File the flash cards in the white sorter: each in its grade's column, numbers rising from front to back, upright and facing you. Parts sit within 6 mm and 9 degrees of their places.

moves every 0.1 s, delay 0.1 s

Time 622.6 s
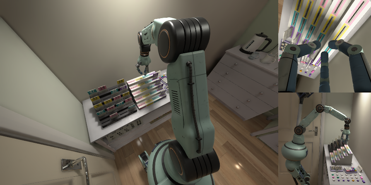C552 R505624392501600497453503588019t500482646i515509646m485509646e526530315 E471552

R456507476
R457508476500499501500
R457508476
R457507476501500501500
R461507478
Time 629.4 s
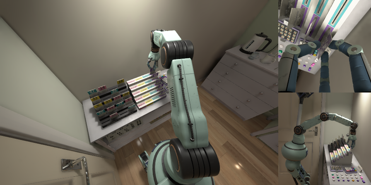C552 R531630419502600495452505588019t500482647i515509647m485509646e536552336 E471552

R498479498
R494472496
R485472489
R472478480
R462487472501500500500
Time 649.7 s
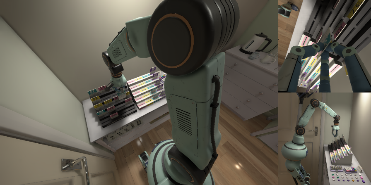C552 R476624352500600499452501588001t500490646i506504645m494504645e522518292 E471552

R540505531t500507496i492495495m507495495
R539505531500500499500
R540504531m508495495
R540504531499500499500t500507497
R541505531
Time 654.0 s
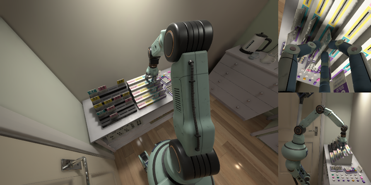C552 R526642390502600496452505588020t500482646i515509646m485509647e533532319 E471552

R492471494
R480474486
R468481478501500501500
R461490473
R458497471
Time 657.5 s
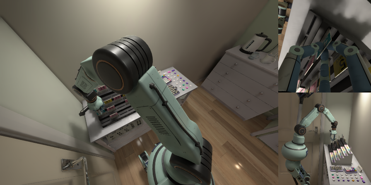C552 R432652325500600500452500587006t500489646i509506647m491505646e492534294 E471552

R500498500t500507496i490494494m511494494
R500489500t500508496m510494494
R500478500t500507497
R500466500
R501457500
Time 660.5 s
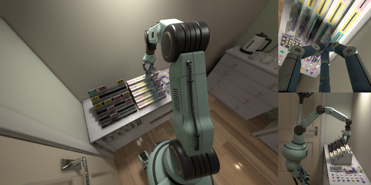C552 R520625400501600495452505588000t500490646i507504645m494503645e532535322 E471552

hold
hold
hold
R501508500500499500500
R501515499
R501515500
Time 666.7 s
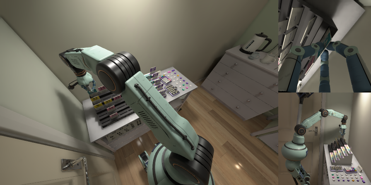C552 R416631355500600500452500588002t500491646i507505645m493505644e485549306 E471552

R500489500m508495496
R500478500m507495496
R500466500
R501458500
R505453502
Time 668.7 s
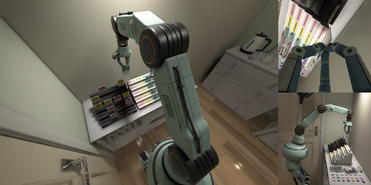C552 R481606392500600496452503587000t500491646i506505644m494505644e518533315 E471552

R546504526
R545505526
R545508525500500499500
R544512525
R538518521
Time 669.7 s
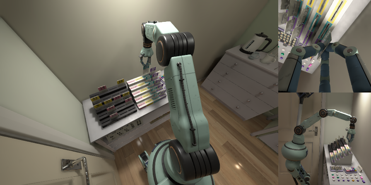C552 R515619411501600495452505587000t500491646i506505644m494505644e530543329 E471552

hold
R499500500
hold
hold
R501508500
R502515499499500500500
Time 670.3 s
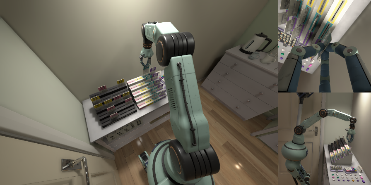C552 R515620411502600495452505587000t500491646i506505644m494505644e530543329 E471552

R501515499
R500512499
R500510500
R500510500
R500512500
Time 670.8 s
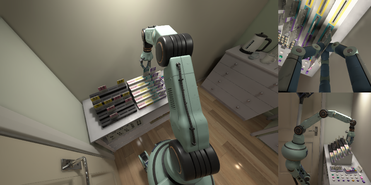C552 R516627410502600494452506587000t500491646i506505644m494505644e529545330 E471552

R500513500
R500508500
hold
hold
hold
Rt500503498i497497498m503497498
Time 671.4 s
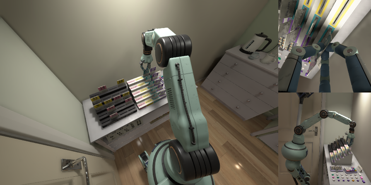C552 R516631410502600494452506587001t500490646i507505645m494505644e529546331 E471552

Rt500496500i504501501m496501501
Rt500492501i508504502m491504502
Rt500492501i509505502
hold
Ri503501501
Ri501500500
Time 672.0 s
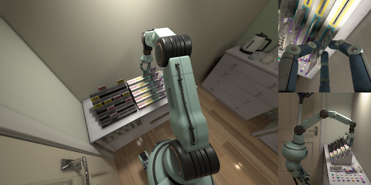C552 R516631410502600494452506587020t500482647i516509647m485509646e529546331 E471552

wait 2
R500498500
R500491500
R500483500
R498474497
R493469494
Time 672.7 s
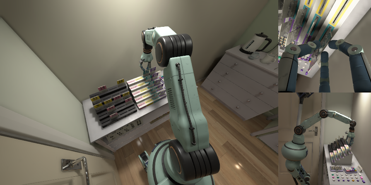C552 R515626410502600494452506587020t500482647i516509647m485509646e529544329 E471552

R481472484501500500500
R470479475
R463490468
R460499466
R460505466500500501500
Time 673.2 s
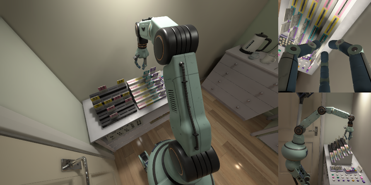C552 R501615398502600496452505587020t500482647i516509647m485509646e524533318 E471552

R460509467
R460512466
R460513466501500500500
R460513467
R460512467500500501500
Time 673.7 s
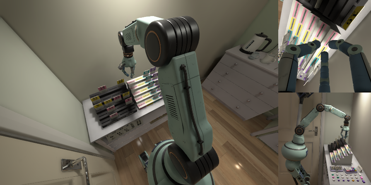C552 R480621380502600497452503587020t500482647i516509647m485509646e517528308 E471552

R460513467500500501500
R460513466
R460513466500500501500
R460513466
R460513467501500501500
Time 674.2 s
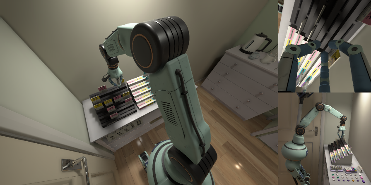C552 R458628362501600498452503588020t500482647i516509647m485509646e508528303 E471552

R460513467
R460513466
R460513467500500501500
R464512469
R469510474500500501500
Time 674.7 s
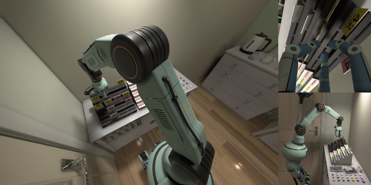C552 R436635343501600499452501588020t500482647i516509647m485509646e497532298 E471552

R476507480
R483505486501500501500
R492502493
R498501498
hold
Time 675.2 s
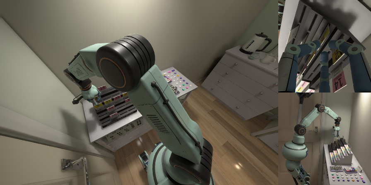C552 R427638335500600500452500588020t500482647i516509647m485509646e493534296 E471552

hold
R500508500
R500516500t500506500i496498500m504498500
R500519500
R500515500499500500500t500506499i496498500m504498500
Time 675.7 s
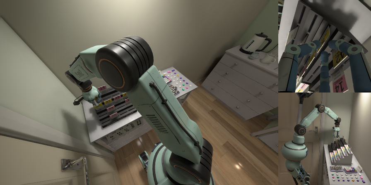C552 R427642335500600500452500588016t500485647i514508647m486508646e492536297 E471552

R500509500t500504500i496497500m504498500
R500503501500500500500t500503499i497498499m502498499
Rt500506497i493496496m507496496
Rt500502499i498499499m502499499
R500498500t500504498i495497498m504497498
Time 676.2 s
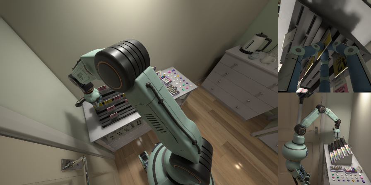C552 R427645336500600499452500588003t500491646i508505645m492505645e491537298 E471552

R500489499t500507496i493495496m507495496
R500477499t500508496i492494495m508494495
R500466500m507494496
R501458501i494494496m506495496
R505452501i493495496m507495496
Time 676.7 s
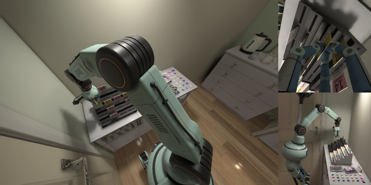C552 R427631336500600500452500588000t500491646i507505645m494505645e495532295 E471552

R511451502
R524461507499500499500
R537474511
R545493513
R548508514
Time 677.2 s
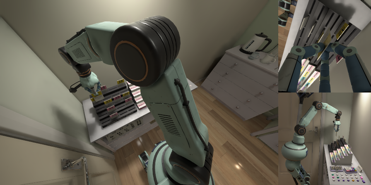C552 R442614340500600499452501588000t500491646i506505645m494505645e508522291 E471552

R549516514499500499500
R548517514
R548517514
R549517514
R549517514499500499500
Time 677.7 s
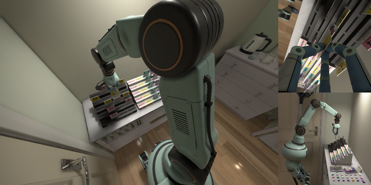C552 R466622347500600498452502588000t500491646i506505645m494505645e519518291 E471552

R549517514
R548517514
R548517513
R548516513500500499500
R548517513
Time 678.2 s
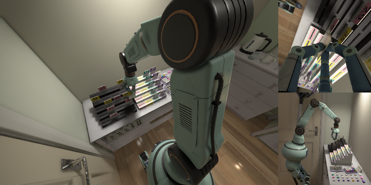C552 R492632354500600496452503587000t500491646i506505645m494505645e526517294 E471552

R548518514
R547519514499500499500
R541521512
R533522510
R521521506500500499500
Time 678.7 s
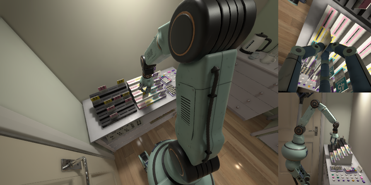C552 R517642361501600495452505587000t500491646i506505645m494505645e531520302 E471552

R510518503
R503510501
hold
R500500500
hold
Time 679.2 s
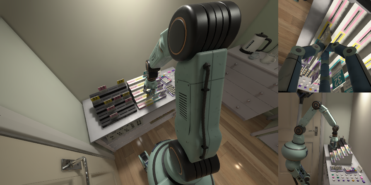C552 R521648362501600495452505587000t500491646i506505645m494505645e531522306 E471552

R500501500
R501507499
R501514499
R501515499
R500512500
R500510500
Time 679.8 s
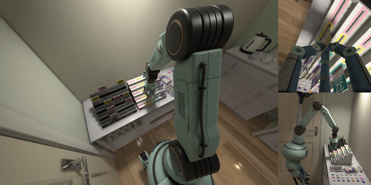C552 R521654362501600495452505587000t500491646i506505645m494505645e531525309 E471552

R500510500
R500512500
R500512500
R500508500
R500503500
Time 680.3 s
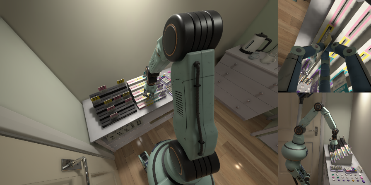C552 R521660362501600495452505587000t500491646i506505645m494505645e530527313 E471552

hold
hold
Rt500504499i496497498m503497498
Rt500501500i499500500m501500500
Rt500498500i502501500m498501500
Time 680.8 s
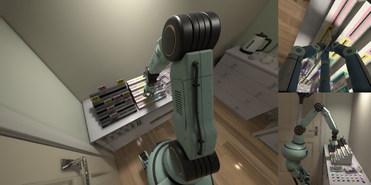C552 R521660362501600495452505587002t500490646i507505645m493505645e530528313 E471552

Rt500496500i504502500m496502500
Rt500493499i506503500m494503500
Rt500494500i506503501m494503501
Ri505502501m495502501
hold
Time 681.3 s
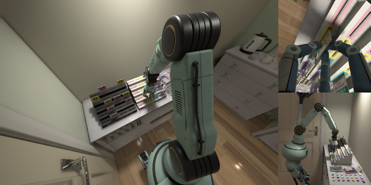C552 R521660362501600495452505587016t500483646i513508646m487508646e530528313 E471552

hold
R500499500m499500501
R500495500
R500488500
R498480501i501500500
R494473502
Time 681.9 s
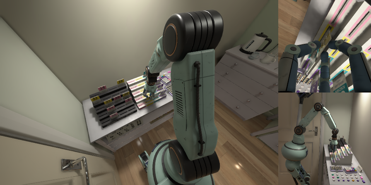C552 R521655362501600495452505587019t500483646i515509646m485509647e531525310 E471552

R486469505
R476469508501500500500
R466472512
R460474514
R458477514
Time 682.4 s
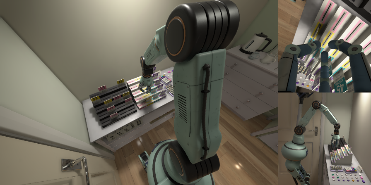C552 R509640366502600496452504588019t500483646i516509646m485509647e527522304 E471552

R458478515501500501500
R457479515
R457481515501500501500
R455482516
R455482516501500501500
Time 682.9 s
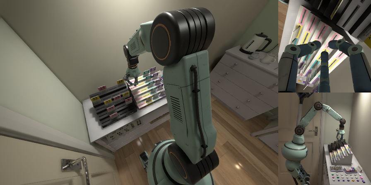C552 R485629375501600498452503588019t500483646i516509646m485509647e519527307 E471552

R458485514
R461488513501500501500
R468493511
R478500508501500501500
R487503505
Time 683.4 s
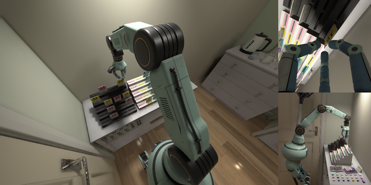C552 R464623382500600499452501588019t500483646i516509646m485509647e510535313 E471552

R496502502501500500500
hold
hold
hold
R500508498
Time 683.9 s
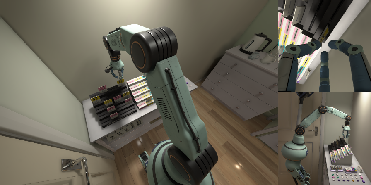C552 R463623382500600500452501588019t500483646i516509646m485509647e509535313 E471552

R501516497t500504500i496498500m505497500
R501518498
R500515500501500501500t500504500
R500509500t500504500i496498500m504498499
Rt500502500i498499500m501499499
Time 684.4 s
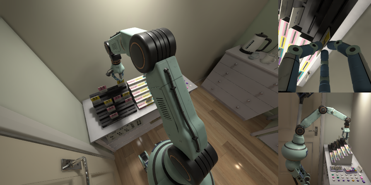C552 R463631381500600500452500588010t500487646i512507646m489506647e509536314 E471552

Rt500503499i496498498m505497498
Rt500502500i498499500m501499500
R500498500t500502499i497498499m503498499
R500489500t500505497i494496496m506496496
R500478500t500508496i491494494m509494494
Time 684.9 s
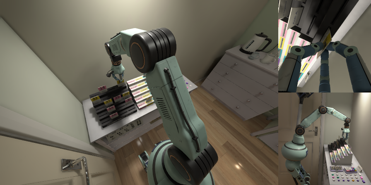C552 R463629381500600500452499588002t500490646i508505645m493504645e509536313 E471552

R504466499i492495495m508495495
R510462497
R526472495499500499500i494496497
R541490493i493495496
R548507492
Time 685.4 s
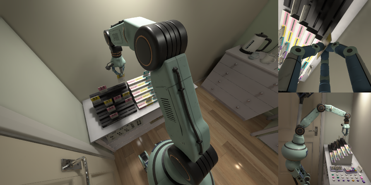C552 R474615380500600500452500588000t500491646i507504645m494504645e517528307 E471552

R547519491498500500500
R546527492
R544530493499500499500
R543531492499500499500
R542530492499500499500
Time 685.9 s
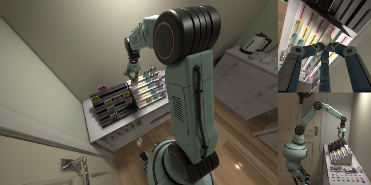C552 R498629375500600498452502588000t500491646i506504645m494504645e526523305 E471552

R539528493499500499500
R534525494499500499500
R526518495499500499500
R518512497499500499500
R509507498
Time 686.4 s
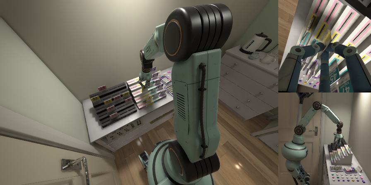C552 R514640372501600496452504588000t500491646i506504645m494504645e530524307 E471552

hold
hold
hold
R501507500
R501515499500499500500
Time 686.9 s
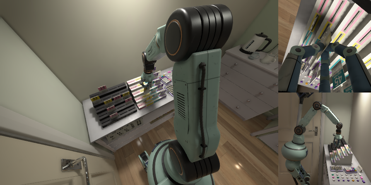C552 R516641372501600496452504588000t500491646i506504645m494504645e530524308 E471552

R501516500
R500512500
R500510500
R500510500
R500512500
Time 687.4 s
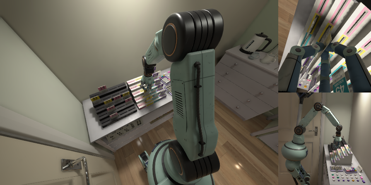C552 R516648372501600496451505587000t500491646i506504645m494504645e529527312 E471552

R500513500
R500508500
hold
R500500500
hold
Rt500505498i495497497m506496497
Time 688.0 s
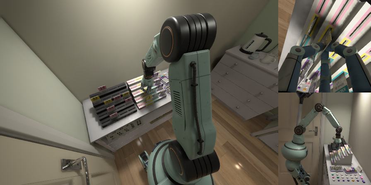C552 R516652372501600496451504587000t500491646i506504645m494504645e529528314 E471552

Rt500502499i498499499m502499499
Rt500499500i501501500m499501500
Rt500497500i503501500m497502500
Rt500495500i504502500m496502500
Rt500493500i506503501m494503501
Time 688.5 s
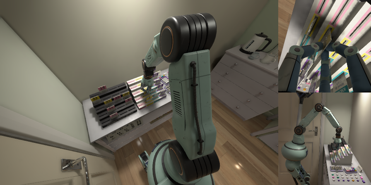C552 R516652372501600496451504587008t500486646i510506645m491506645e529528313 E471552

Rt500495500m494503501
Ri504502501m495502501
Ri503501501
Rt500500501
R500498500
R500492500
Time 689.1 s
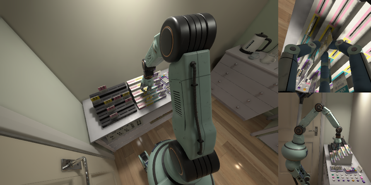C552 R516652372501600496451504587019t500482647i515509646m485509646e529528313 E471552

R500485500
R497477499
R491473498
R479475495501500500500
R467482492
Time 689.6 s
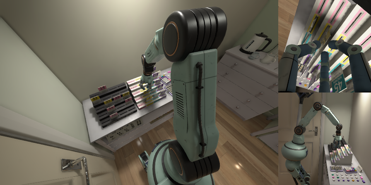C552 R511641371501600497451504587019t500482647i515509646m485509646e529524307 E471552

R457489490501500501500
R453495490
R454498490501501500500
R454500490
R457501491501500501500
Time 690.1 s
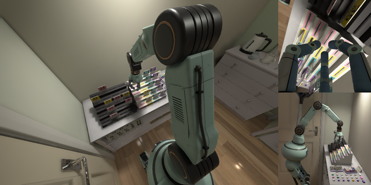C552 R490637366502600498452502588019t500482647i515509646m485509646e520524304 E471552

R463501492
R472500494501500501500
R481500495
R491500497
R497500499500500501500
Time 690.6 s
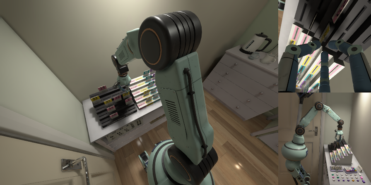C552 R474638362501600500452501588019t500482647i515509646m485509646e515526303 E471552

hold
hold
R502508499
R503516498t500506499i496498500m504498500
R502518498
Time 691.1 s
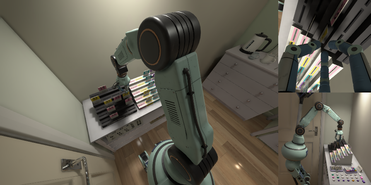C552 R474641362500600500452500588017t500484647i515508647m486508646e515526304 E471552

R500515499t500505500i496498500m504498500
R499509500t500503500i496497500m504498500
Rt500502499i496498498m503498498
Rt500502500i498499500m502498500
Rt500503499i497498498m503498498
